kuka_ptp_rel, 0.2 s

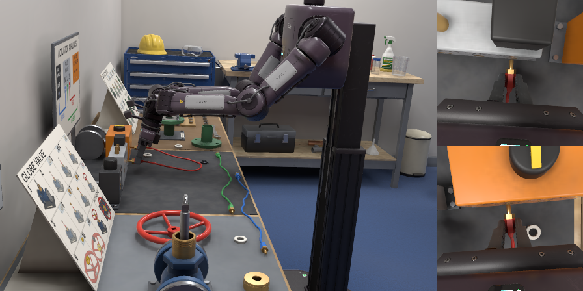R joints 27 -4 -15 66 5 -75 11, 643 -114 57, 31 0 -95, -1 -100 0, 17. L joints 41 3 -34 54 -40 -66 68, 644 51 55, 31 -1 -95, -1 -100 0, 17. Torso joints 819. Base. Camera 578 1831 627, -11 -95 -28, -99 10 5

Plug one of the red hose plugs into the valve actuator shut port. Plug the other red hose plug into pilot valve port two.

R: PTP_REL {A1 1.20, A2 -0.29, A3 0.31, A4 -1.83, A5 -0.16, A6 0.58, A7 -0.06}
R: GRIP(0.0)
L: PTP_REL {A1 1.39, A2 -0.61, A3 -0.09, A4 -2.52, A5 0.56, A6 0.94, A7 -1.07}
L: GRIP(0.0)
